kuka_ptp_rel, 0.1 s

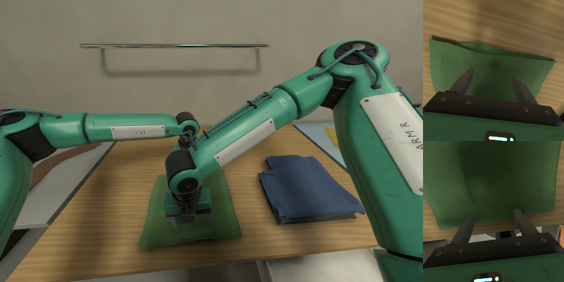R joints 121 10 -110 124 109 -62 105, 354 29 842, 0 0 -100, 0 -100 0, 80. L joints 103 22 -101 100 -79 82 -104, 551 31 843, -1 0 -100, 0 -100 0, 80. Torso joints 460. Base. Head -6 34. Camera 143 -8 1269, 82 -8 -57, -10 -99 0

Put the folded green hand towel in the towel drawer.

R: PTP_REL {A1 -0.34, A2 -0.07, A3 -0.40, A4 -0.02, A5 -0.52, A6 0.25, A7 0.09}
L: PTP_REL {A1 -0.34, A2 -0.11, A3 -0.17, A4 0.01, A5 -0.34, A6 -0.27, A7 0.12}
